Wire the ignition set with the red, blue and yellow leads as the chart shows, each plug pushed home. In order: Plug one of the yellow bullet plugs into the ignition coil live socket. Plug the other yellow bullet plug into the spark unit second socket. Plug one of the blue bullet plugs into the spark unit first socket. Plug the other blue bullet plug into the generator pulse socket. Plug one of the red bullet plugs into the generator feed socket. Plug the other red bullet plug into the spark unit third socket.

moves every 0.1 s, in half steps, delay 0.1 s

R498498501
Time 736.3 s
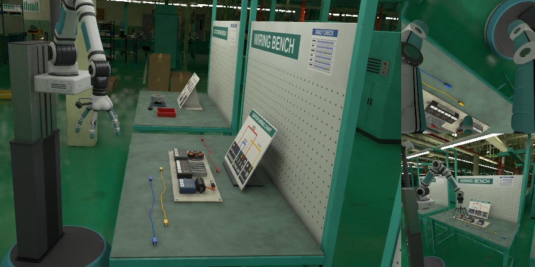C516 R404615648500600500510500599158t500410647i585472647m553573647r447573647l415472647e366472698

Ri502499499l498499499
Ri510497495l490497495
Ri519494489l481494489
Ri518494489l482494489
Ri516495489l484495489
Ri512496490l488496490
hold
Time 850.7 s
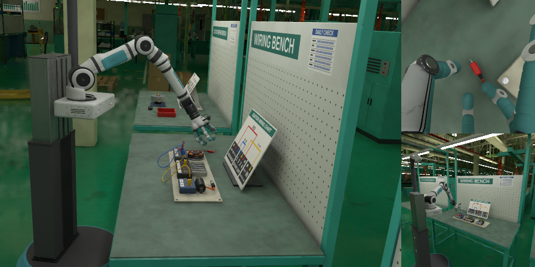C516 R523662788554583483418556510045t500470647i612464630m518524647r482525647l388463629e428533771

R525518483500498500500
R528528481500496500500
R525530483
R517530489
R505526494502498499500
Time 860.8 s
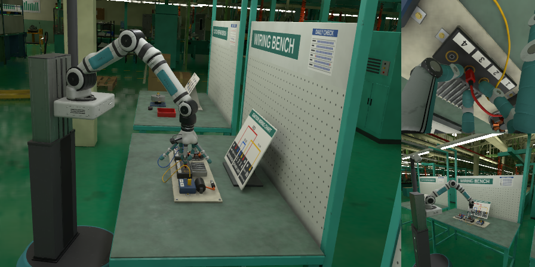C516 R494656688500600507505493600033t500476646i610464631m514520647r486520646l387463629e425525712

Rt500504500i502499498m497496500r503496500
Rt500502499m498497499r502498499
Rt500506497i499500501m496495497r504495497l504501503
Rt500502500i502500498m498498500r501499500l500499500
Rt500504501m498497501r502496501l499499499
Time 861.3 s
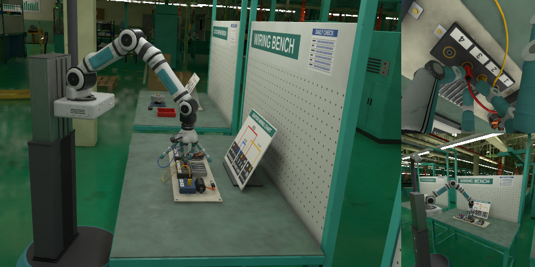C516 R495656690500600507505493600023t500481645i611464631m511516646r489516646l388464630e424524713

Rt500506502r504495502l498499498
Rt500503501i502499498m498496500r502497501
Rt500504500m497495500r503496500
Rt500504498i502499498m497495498r503496498l499500499
Rt500501500m499499500r501498500
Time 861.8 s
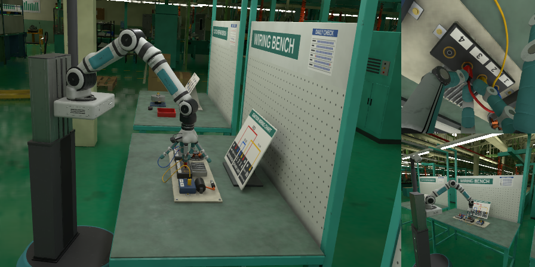C516 R495656690500600507505493600012t500487647i611464631m508511647r492511647l390464631e424524713

R497500499t500501500m499499499r501498499
R497506499t500504498i499500500m497496498r503496498l499500499
R497514499t500501500i501500499m499500500r501499500l497499497
R497516499t500499501i502499497r500501501l496499496
R494520499i503499498r500501501l496499496
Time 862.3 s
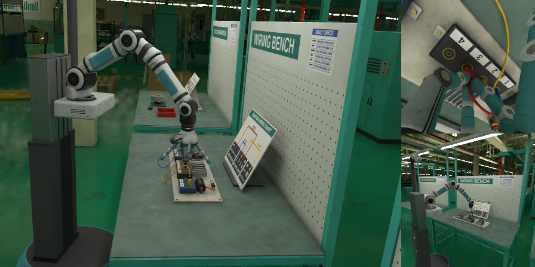C516 R495657690501600507505493600005t500490645i609464633m507508646r493508646l391464632e425525713

R493524497r500502501
R493524497i504499496m500501501l496499496
Ri502499498
Rm499501502
R494518499r500502502
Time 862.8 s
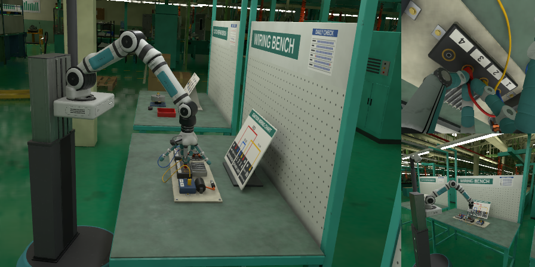C516 R495659690501600508505492600006t500489647i613463629m506509646r493508646l389464631e426526712

Rr500503502
R496516498t500497501m501503502r499505502
R497506499t500493501m504507502r497509502
R498496501t500497500m502504502r499506502
R498490501t500497500m505507502r497506501
R497484499t500501499m502503500r499499499
R497478499t500497500m503503499r498501499
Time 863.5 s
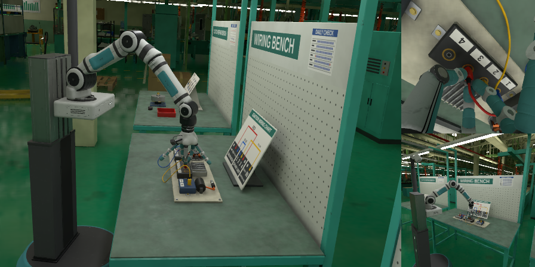C516 R495658690500600508505492600016t500484647i613463629m508513648r491514648l389464631e425525712

R497472499t500500499m500499499r500498499
R498458501t500496500m502501500r498502500
R498444501t500494500m503504500r496505500
R497432499t500490500m505507500r494508500
R496428501500502500500t500499500m500501500r499501500
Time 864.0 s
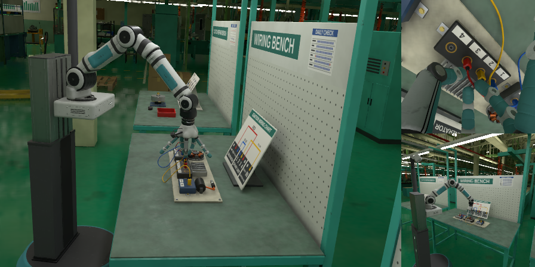C516 R495648690500600507505493600022t500481647i613463629m511515647r489515647l389464631e421520714

R488424508500510500500t500499500m501501500r499501500
R474422518500518500500t500498500m502503500r498502500
R454432532501528502500t500492500m505506500r496506500
R437448543501536502500t500490500m507509500r494509500
R428466551500540500500t500489500m507510500r493510500
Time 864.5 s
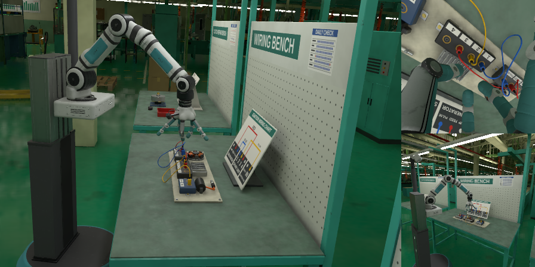C516 R489628694502600507519493598035t500474647i613463629m515520647r485520647l389464631e410507719

R423482555500542500500t500489500m507510500r493510500
R420496557501542502500t500489500m507510500r493510500
R422502556501540502500t500488500m507510500r493510500
R432506546501534502500t500488500m507510500r493510500
R444508538501526502500t500488500m507510500r493510500
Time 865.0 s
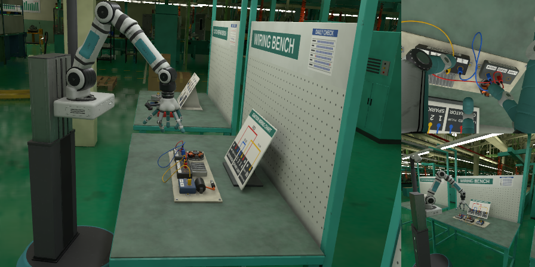C516 R469624709504600506555493583069t500457647i613463629m525534647r475534647l389464631e392495729

R459508528501518502500t500491500m506508500r494508500
R472504516500512500500t500495500r496505500
R486502507500506500500
R494500502
hold
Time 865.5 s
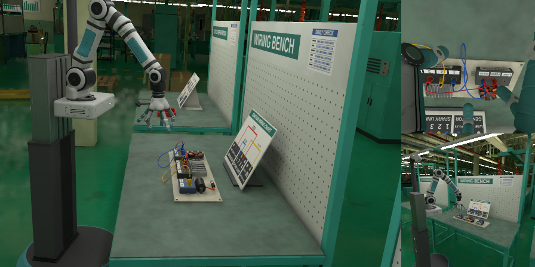C516 R459626716505600505568493573094t500445647i613463629m532545647r468545647l389464631e386492732

hold
hold
hold
hold
hold
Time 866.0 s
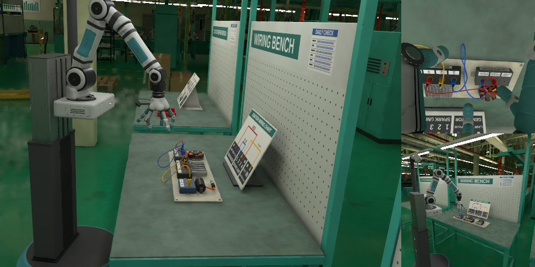C516 R459626716505600505568493573095t500445647i613463629m532545647r468545647l389464631e386492732

hold
hold
hold
hold
hold
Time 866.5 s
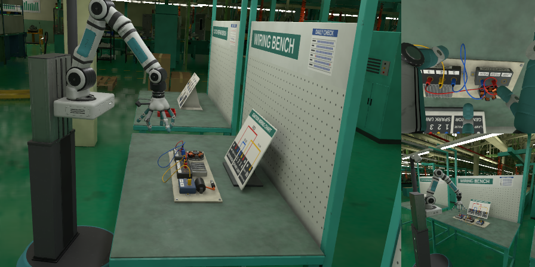C516 R459626716505600505568493573095t500445647i613463629m532545647r468545647l389464631e386492732

done
